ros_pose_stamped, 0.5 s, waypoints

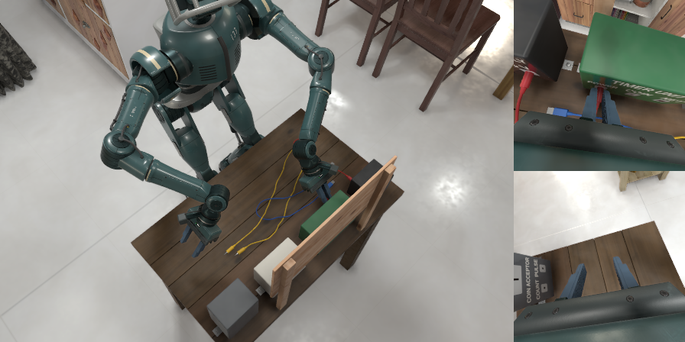R 490 -461 929, -3 -59 -81, -100 6 0, 50. L 646 -4 849, 60 0 -80, 0 -100 0, 10. Base. Camera 984 -654 2246, -36 34 -87, 69 73 0
right_pose: {position: {x: 0.4903, y: -0.4611, z: 0.9286}, orientation: {x: 0.653, y: -0.692, z: 0.213, w: 0.223}}
right_gripper: {position: 0.0496}
left_pose: {position: {x: 0.6457, y: -0.0038, z: 0.8493}, orientation: {x: -0.948, y: -0.001, z: -0.318, w: 0.001}}
left_gripper: {position: 0.0103}
base: {forward: 0.0000, left: 0.0000, turn_left: 0.000}

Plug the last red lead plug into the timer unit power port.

right_pose: {position: {x: 0.4902, y: -0.4609, z: 0.9289}, orientation: {x: 0.653, y: -0.692, z: 0.213, w: 0.223}}
left_pose: {position: {x: 0.6449, y: -0.0035, z: 0.8494}, orientation: {x: -0.949, y: -0.001, z: -0.316, w: 0.002}}
left_gripper: {position: 0.0323}
base: {forward: -0.0003, left: 0.0000, turn_left: 0.000}
